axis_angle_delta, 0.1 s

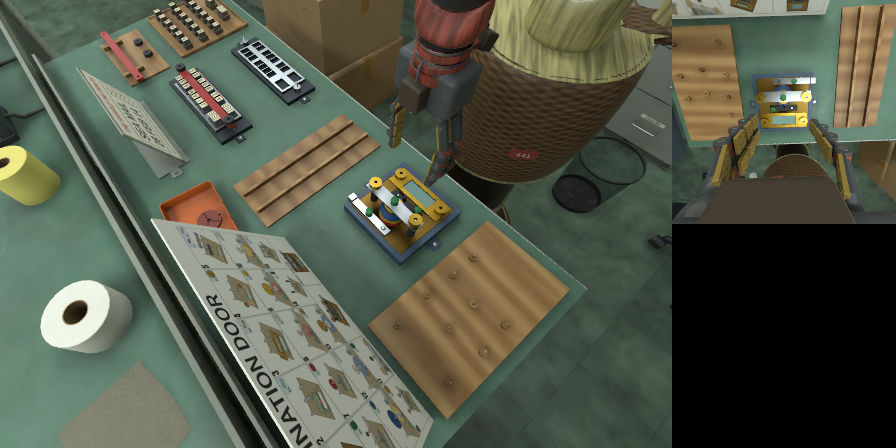R 411 -247 194, -1 0 -100, -60 -80 1, 80. Base. Camera 784 -268 635, -44 -15 -88, -24 97 -4

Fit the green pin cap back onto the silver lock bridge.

done
